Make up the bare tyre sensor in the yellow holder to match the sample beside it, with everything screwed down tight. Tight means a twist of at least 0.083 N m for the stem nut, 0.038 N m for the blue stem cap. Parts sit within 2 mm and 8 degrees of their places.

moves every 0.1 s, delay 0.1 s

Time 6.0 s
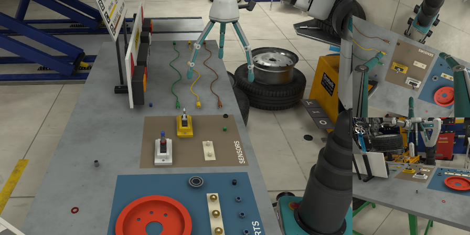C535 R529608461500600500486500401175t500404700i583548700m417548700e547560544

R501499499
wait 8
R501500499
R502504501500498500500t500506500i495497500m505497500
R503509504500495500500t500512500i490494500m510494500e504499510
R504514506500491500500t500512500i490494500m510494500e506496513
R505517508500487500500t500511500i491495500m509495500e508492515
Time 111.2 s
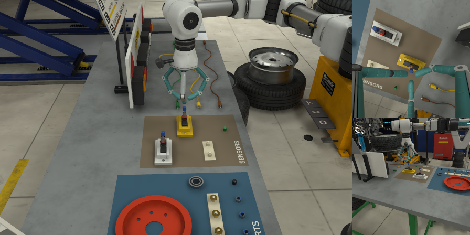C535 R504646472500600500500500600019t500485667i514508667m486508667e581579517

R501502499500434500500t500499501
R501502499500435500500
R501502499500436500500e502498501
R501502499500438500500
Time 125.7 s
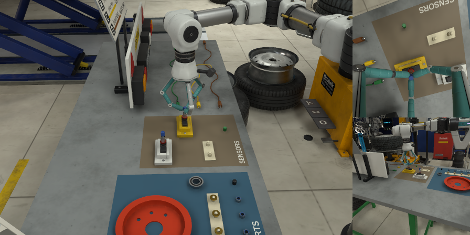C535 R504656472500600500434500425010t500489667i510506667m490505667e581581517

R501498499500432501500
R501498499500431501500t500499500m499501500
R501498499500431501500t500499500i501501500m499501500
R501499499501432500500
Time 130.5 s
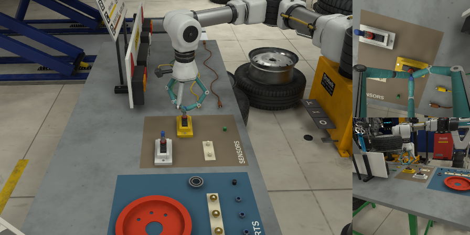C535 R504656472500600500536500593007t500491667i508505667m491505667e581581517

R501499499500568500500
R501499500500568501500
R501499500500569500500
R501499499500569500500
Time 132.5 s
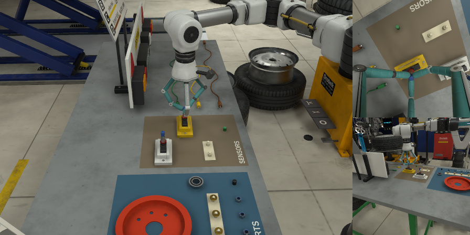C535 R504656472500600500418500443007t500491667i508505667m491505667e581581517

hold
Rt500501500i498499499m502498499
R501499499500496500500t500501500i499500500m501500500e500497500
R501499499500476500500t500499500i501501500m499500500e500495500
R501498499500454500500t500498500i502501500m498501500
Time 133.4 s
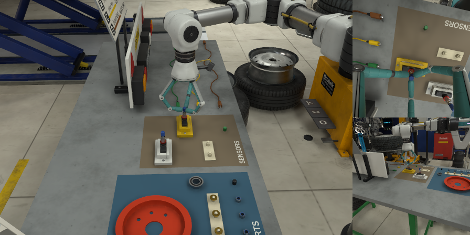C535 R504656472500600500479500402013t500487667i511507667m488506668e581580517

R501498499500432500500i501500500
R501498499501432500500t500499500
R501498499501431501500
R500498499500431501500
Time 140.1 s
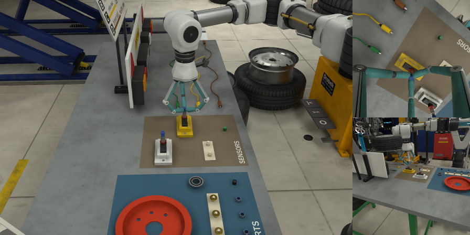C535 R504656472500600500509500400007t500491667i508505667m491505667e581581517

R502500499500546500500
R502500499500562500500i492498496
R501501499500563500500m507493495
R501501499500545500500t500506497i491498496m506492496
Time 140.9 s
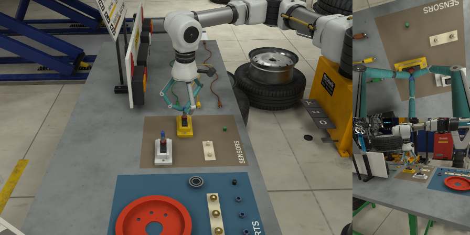C535 R504656472500600500432500427006t500491666i509504666m493507666e581581517

Rt500506496i490498495m507492495
Rt500502499i497499499m502497499
R501499499t500499500i501500500m500500501
R501498499t500499500i501501500m499501500
R501497498t500498500i501502500m498501500
R501494498t500498500i502502500m497500500
R502489498t500494500i505503500m494502500
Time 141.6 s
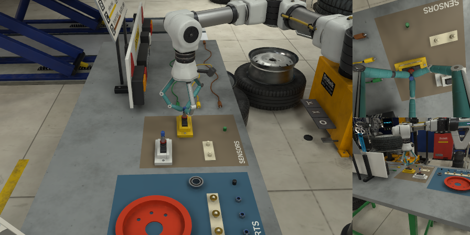C535 R504656472500600500432500427010t500489666i510504667m492508667e581581517

R502479499t500489501i509506501m490504501
R504468498t500488501i510507501m489505501e502491501
R509457496
R516453493t500496500i504503500m496502500
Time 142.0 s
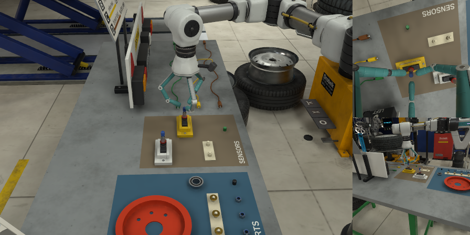C535 R504650472500600500432500426031t500478667i519510667m482512667e582580517

R521456490
R523463489m499500500
R519474491
R515483493
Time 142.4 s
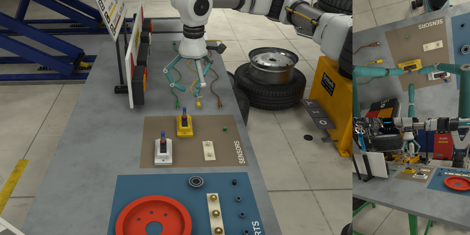C535 R510635469499600500432499426040t500474667i523513667m478514668e584577518

hold
R504496498
hold
hold
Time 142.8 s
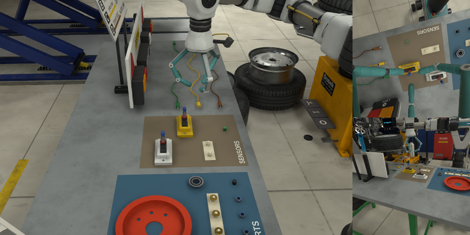C535 R514631468500600500432500426040t500474667i523513667m478513668e586576518

hold
hold
hold
hold
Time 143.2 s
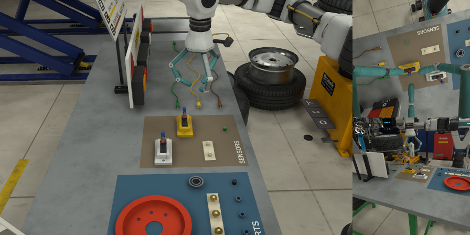C535 R514631468500600500432500426040t500474667i523513667m478513668e585576518

hold
hold
hold
hold
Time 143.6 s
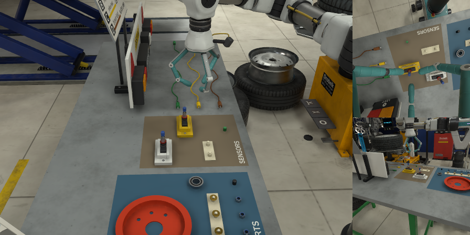C535 R514631468500600500432500426040t500474667i523513667m478513668e585576518

done
